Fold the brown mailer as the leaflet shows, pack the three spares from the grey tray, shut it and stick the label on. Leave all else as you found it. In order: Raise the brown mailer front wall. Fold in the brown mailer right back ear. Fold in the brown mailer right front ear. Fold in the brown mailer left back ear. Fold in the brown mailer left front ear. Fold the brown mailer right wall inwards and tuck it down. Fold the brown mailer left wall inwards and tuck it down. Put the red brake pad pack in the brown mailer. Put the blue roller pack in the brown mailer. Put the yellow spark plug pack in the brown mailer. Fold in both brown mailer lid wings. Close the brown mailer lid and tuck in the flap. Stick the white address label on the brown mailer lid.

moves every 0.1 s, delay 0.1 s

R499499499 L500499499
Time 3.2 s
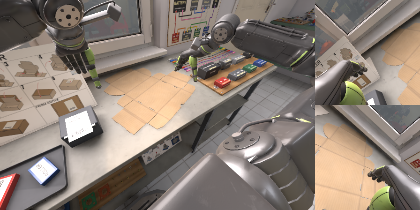C546 R532575371500600501441499581096t515488623i521606624m504606625r487607622l472604602e605537304 L447555335500600500558500419096t515512623i521394624m504394625r487393622l472396602e409523260 E463545

R499497499 L499497499
R500492499e500494500 L499493499e501494501
R500487499e500486499 L500487498e501487501
R499481499e500481499 L500481498e501482501
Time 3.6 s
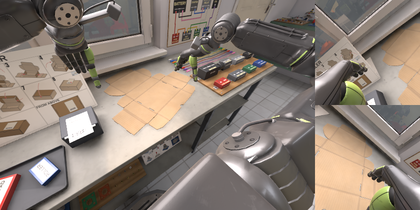C546 R532574371500600501441499581096t515488623i521606624m504606625r487607622l472604602e605538304 L447555335500600500558500419096t515512623i521394624m504394625r487393622l472396602e409524260 E463545

R499477499e500481500 L499477499e502479501
R500472499e500480501 L499473499e503477501
R500475499e500480500 L500476499e502478501
R499478499e500480500 L500479499e501479501
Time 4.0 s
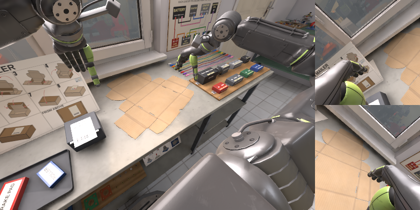C546 R532573371500600501441499581096t515488623i521606624m504606625r487607622l472604602e605538304 L447553335500600500558500419096t515512623i521394624m504394625r487393622l472396602e409524260 E463545

R499478499e500479500 L500478499e501478501
R499477499e500477500 L500477499e501478501
R499476499e500477500 L500477498e502478501
R499478499e500479499 L500479498e501480501
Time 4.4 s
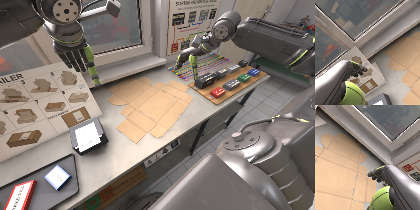C546 R532573371500600501441499581096t515488623i521606624m504606625r487607622l472604602e605539305 L447554335500600500558500419096t515512623i521394624m504394625r487393622l472396602e409524260 E463545

R500480498e500480499 L499480498e501480501
R500480498e501480499 L499480499e501480501
R500477499e500479500 L500477499e502478501
R499477499e500479500 L500477498e502479501
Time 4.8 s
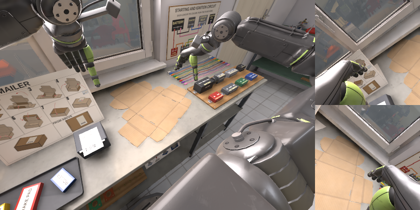C546 R532573371500600501441500581096t515488623i521606624m504606625r487607622l472604602e605539304 L447554335500600500558500419096t515512623i521394624m504394625r487393622l472396602e409524260 E463545

R499479499e500480500 L500480498e501481501
R500479498e500480500 L500480498e501480501
R500480498e501479499 L500480499e501480501
R500485498e501478498 L500485498e500482501
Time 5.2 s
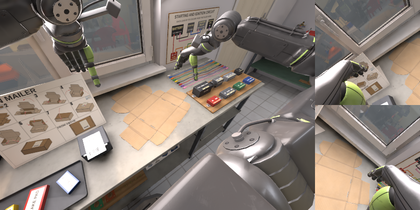C546 R532573371500600501441500581096t515488623i521606624m504606625r487607622l472604602e605539304 L447554335500600500558500419096t515512623i521394624m504394625r487393622l472396602e409524259 E463545

R499491499e500486499 L500492498e500490501
Re500496500
hold
hold
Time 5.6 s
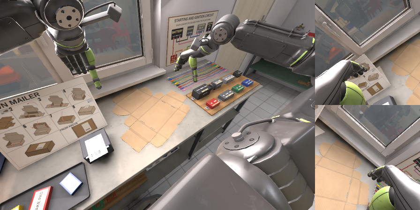C546 R532575371500600501441500580096t515488623i521606624m504606625r487607622l472604602e605537304 L447556335500600500558500419096t515512623i521394624m504394625r487393622l472396602e409523260 E463545

hold
B500496500
B499489499
B497480498
B496472497
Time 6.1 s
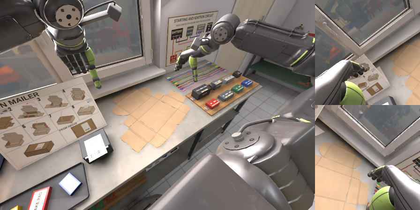C546 R532575371500600501441499581096t515488623i521606624m504606625r487607622l472604602e607537305 L448555335500600500558500419096t515512623i521394624m504394625r487393622l472396602e410523260 E463545

B495465496
B495459495
B494453494
B493450494
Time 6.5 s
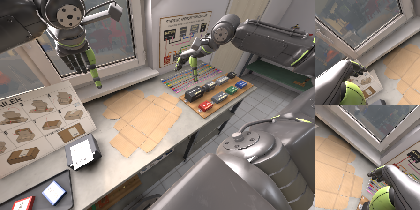C546 R532575371500600501441499581096t515488623i521606624m504606625r487607622l472604602e606537304 L448555335500600500558500419096t515512623i521394624m504394625r487393622l472396602e410523260 E463545

B493447494
B493445494
R500498498 B493445494
B493447494
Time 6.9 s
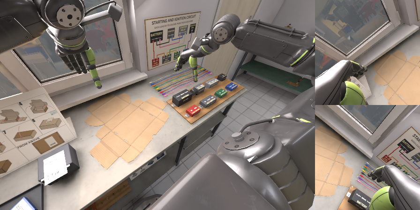C546 R532575371500600501441499581096t515488623i521606624m504606625r487607622l472604602e606537304 L448555335500600500558500419096t515512623i521394624m504394625r487393622l472396602e409523260 E463545

B494449495
B494453495
B495459495
B495465496
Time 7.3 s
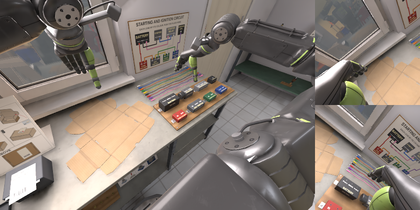C546 R532575371500600501441499581096t515488623i521606624m504606625r487607622l472604602e605537304 L447555335500600500558500419096t515512623i521394624m504394625r487393622l472396602e408523259 E463545

B496471497
B497479498
B499488498
L498499498 B500496499
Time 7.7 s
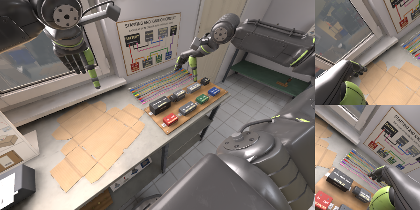C546 R531575370500600501441499580096t515488623i521606624m504606625r487607622l472604602e604537304 L447555335500600500558500419096t515512623i521394624m504394625r487393622l472396602e408523259 E463545

hold
hold
hold
hold
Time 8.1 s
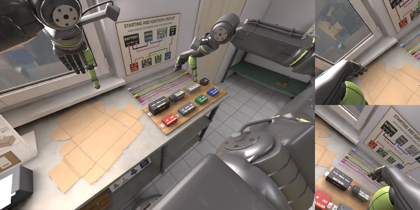C546 R532575370500600501441500580096t515488623i521606624m504606625r487607622l472604602e606537304 L447555335500600500558500419096t515512623i521394624m504394625r487393622l472396602e409523259 E463545

hold
hold
hold
hold
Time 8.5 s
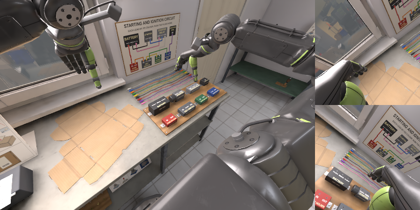C546 R532575371500600501441499581096t515488623i521606624m504606625r487607622l472604602e605537304 L447555335500600500558500419096t515512623i521394624m504394625r487393622l472396602e409523259 E463545

hold
E503500
E519503
E548508
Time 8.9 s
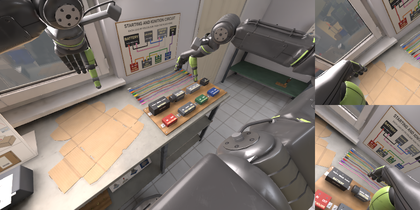C546 R533575371500600501441500581096t515488623i521606624m504606625r487607622l472604602e606537304 L447555335500600500558500419096t515512623i521394624m504394625r487393622l472396602e409523260 E463545

E582514
E612519
E629522
E631522
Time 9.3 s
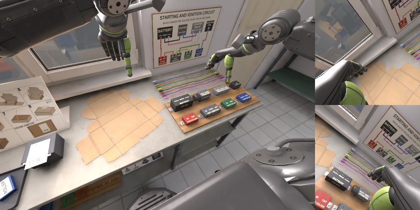C549 R572574355500600501467499594096t515488623i521606624m504606625r487607622l472604602e623536270 L481554346500600500532500405096t515512623i521394624m504394625r487393622l472396602e422522285 E480548

E619520
E593516
E557510
hold
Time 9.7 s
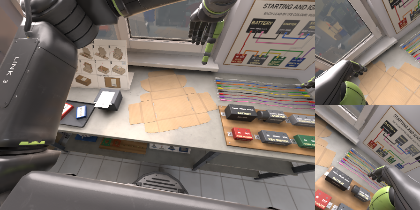C554 R626572301500600500519499598096t515488623i521606624m504606625r487607622l472604602e626534202 L542553340500600500480500402096t515512623i521394624m504394625r487393622l472396602e461520317 E510553

hold
hold
hold
hold
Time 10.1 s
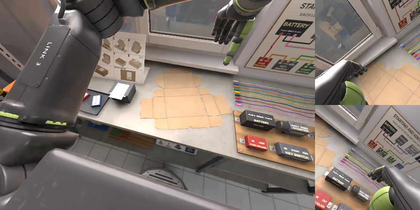C555 R632572289500600500529499596096t515488623i521606624m504606625r487607622l472604602e623534190 L552552335500600500470500405096t515512623i521394624m504394625r487393622l472396602e469520320 E516554

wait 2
Li499500500m500505500r500501500
Li497500500m500529496r500518501l500505503
Li496500500m501553477r501548490l503533506
Li495500500m502553460r502563461l507560489
Lm502532455r502544449l507558460
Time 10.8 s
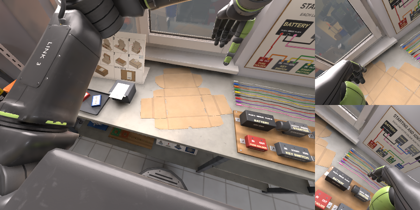C555 R632572289500600500529499596096t515488623i521606624m504606625r487607622l472604602e623534190 L552552335500600500470500405082t515512623i518395624m505436613r488428618l474417609e469520320 E516554

Lr501518461l502530454
Lm500501489r501502480l501506469
Lm500500497l501499491
Lr500500495l501500498
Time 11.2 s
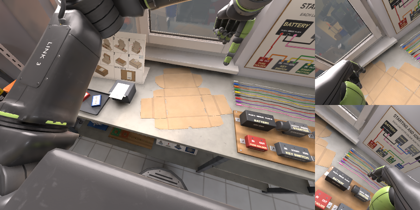C555 R632572289500600500529499596096t515488623i521606624m504606625r487607622l472604602e623534190 L552552335500600500470500405072t515512623i515395624m506456576r490460569l478461562e469520320 E516554

Lr500500498l501500498
Ri498500500m500487500r500495501
Ri496500500m500461491r500472499l501485506
Ri495500500m501444468r501440477l505454502 Ll500500499
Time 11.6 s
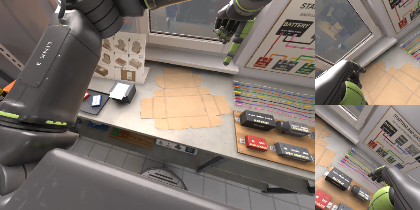C555 R632572289500600500529499596096t515488623i520606624m504599625r487603622l472604602e623534190 L552552335500600500470500405072t515512623i515395624m506456575r490460566l479461560e469520320 E516554

Rm502453454r502441452l507437478
Ri498500500m502477460r505466447l506453454
Rm501494479r503492468l504481457
Rm501499492r500500492l500500479
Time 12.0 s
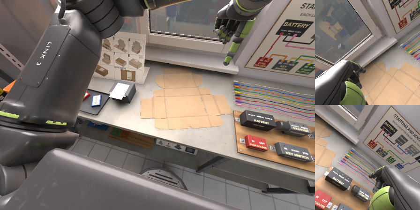C555 R632572289500600500529499596072t515488623i516604624m506544578r490540572l478538573e623534190 L552552335500600500470500405072t515512623i515395624m506456575r490460566l479461560e469520320 E516554

Rr500500498l501500496
Rm500500499r499500497l501500497
hold
Rl500500498
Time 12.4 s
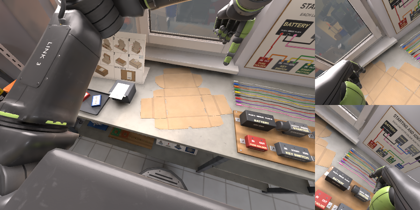C555 R632572289500600500529499596072t515488623i516605624m506544574r490540567l479539561e623534190 L552552335500600500470500405072t515512623i515395624m506456575r490460566l479461560e469520320 E516554

R497501503t500507502i500494502 L496503499t500494502i500512502
R490511518502497500500t500512501i500489501 L485519499502501499500t500488501i500517498
R483521533503495500500t500511501i500488501 L474534500503503499500i500516496
R480524538504495500500t500510499i500489497e517571542 L470539501503503499500t500489499i500507496
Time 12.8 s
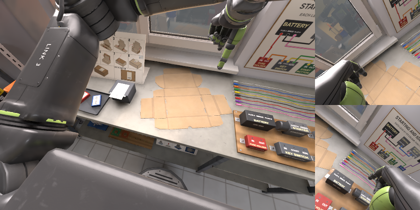C554 R630575294500600502526498597059t515497625i516596626m506544574r490540566l479539560e625537194 L548558335500600502469502405056t515504625i515409624m506456575r490460566l479461560e466522323 E516554

R481524538504495500500t500509494i499492495e507572544 L471538500503503498500t500491495i500503496
R480522538504494499500t500505496i500494493e500555543 L471538498503503498500t500494496
R479524538504494499500t500504496i500498498e495543539 L469540498503503499500t500495497i500502500
R479523538505494499500t500506502i500494499m500500499l500501499 L469540498503503499500t500493502i500508498m500500498r500500498l500499499
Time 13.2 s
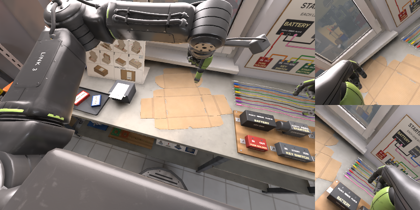C555 R622586311500600508518492598043t515506620i515585620m506544574r490540566l479539560e629566212 L536576335503600506465507407043t515493621i515415619m506456575r490460566l479461560e451531327 E516554

R480524539505494499500t499501499i500500499m500500501l500501500 L470541499504503499500t499500498i500500499m500500499r500499500l500499500
R480525539504494500500t500500497m500500501 L470542500504503499500t497501497r500500501e470522501
R480525538504494500500m500500501 L471541501503503499500t499502496r500500501l500500501e468521499
R480525538505495499500 L471541502503503498500t501501498e470525496
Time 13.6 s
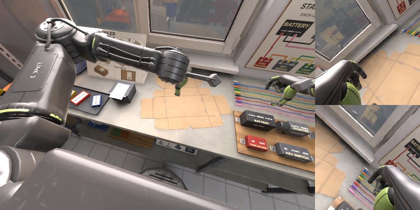C555 R615597329499599514509486599041t515509619i515585619m506544575r490540566l478539560e625580227 L523595335506599512460513409040t514491619i515416618m506456574r490460566l479460560e438542329 E516554

R480524538505495499500 L471542501503503498500e468528495
R480524538505494500500e490510515 L470541500503503499500e468527492
R481523538505494500500e481516528 L470540500504503499500e469524489
R481525538504495500500 L469542498504503499500e468524487
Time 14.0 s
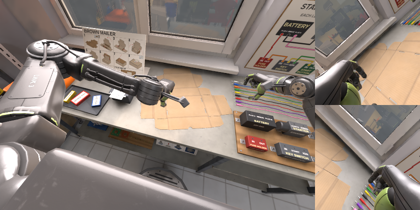C555 R607609347498598521500479598042t515508617i515585618m506544575r490540566l478539560e619587240 L511614336508598516456518412041t515492618i515415618m506456574r490460566l478461560e424553327 E516554

R480524538505495500500 L469539497504503498500
R481523538505494499500 L471535497503503498500
R482524538505494499500 L476529497502502499500
R482525538505495500500 L485518498502501500500
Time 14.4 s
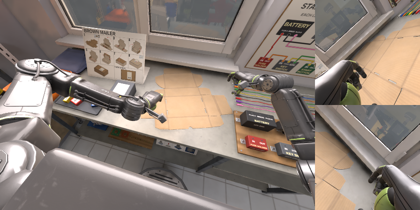C555 R599620365496596527492473596042t515508617i515585618m506544575r490540566l478540560e609594253 L498630335512597520453523415041t516492618i515415618m506456574r490460566l478461560e410563320 E516554

R483524537505495500500
R484521534505495500500
R487518529504496500500
R493510516503498500500
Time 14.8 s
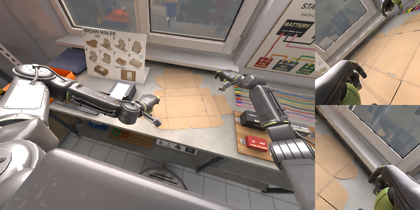C555 R592630381494595532484467593042t515508617i515585618m506544575r490540566l478540560e597595267 L496633335512597521452524416041t516492618i515415618m506456574r490460566l478461560e407566317 E516554

R498502504
hold
hold
hold
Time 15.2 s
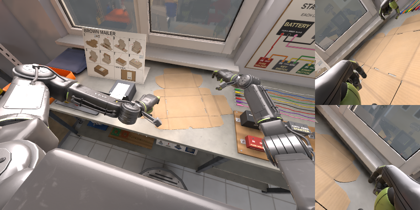C555 R590632384494594534483466592042t515508617i515585618m506544575r490540566l478540560e594594271 L496633335512597521452524416041t516492618i515415618m506456574r490460566l478461560e407566318 E516554

hold
R500498499
hold
R501498498
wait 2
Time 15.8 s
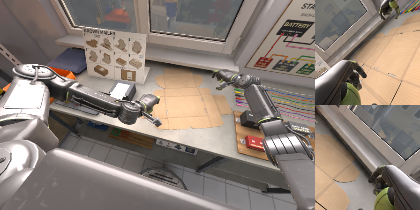C555 R591632384494594534483466592042t515508617i515585618m506544575r490540566l478540560e594594271 L496633335512597521452524416041t516492618i515415618m506456574r490460566l478461560e407566318 E516554

hold
R499515500 L502517500e506508502
R499531501 L503535501e510518502
R498532500500499500500 L502536501e509520500
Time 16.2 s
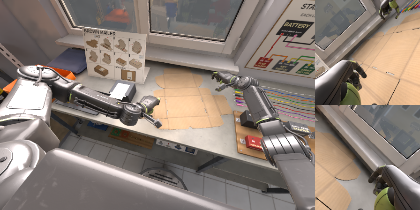C555 R591637384494594534483466592042t515508617i515585618m506544575r490540566l478540560e593595272 L497639336512597521452524416041t516492618i515415618m506456574r490460566l478461560e408567318 E516554

R499522499 L501526500500500499500e507515499
R500510498 L500513499
R500504498
hold
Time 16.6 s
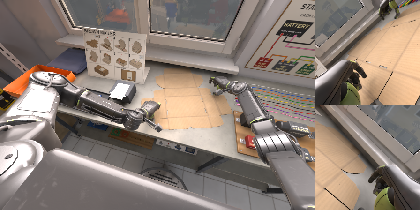C555 R591645385494594534483465592039t515510617i515585618m506544575r490540566l478539560e589596274 L497647336512597521452525416039t514489617i515415618m506456574r490460566l478461560e411573319 E516554

Lt501504501
Rt500497501
R498501497 L501501502t501504501
R497498494 L502498505t502504502
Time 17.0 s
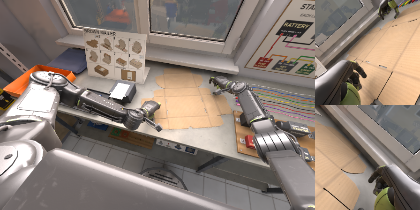C555 R591644385494594534483466592040t515510617i515585618m506544575r490540566l478540560e589596275 L497647336512597521452524415040t514490616i515415618m506456574r490460566l478461560e411573319 E516554

R496498490500500500500t500496501 L502498506t502504501
R497499488 L499499505t501502501
R498499484 L495500503t501500501
R498500481t501497500 L491500503
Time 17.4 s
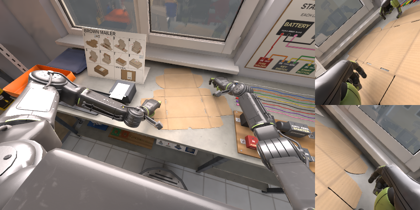C555 R589644381494594534482466592041t514508618i515585618m506544575r490540566l478540560e591598269 L498646338512597520452524415044t517495618i515415618m506456574r490460566l478461560e411572318 E516554

R498500478t501497499 L488500503t499499500
R497500475 L486500504t498499500
R497500472 L486500505t497500500
R496500472 L486500505t497500500
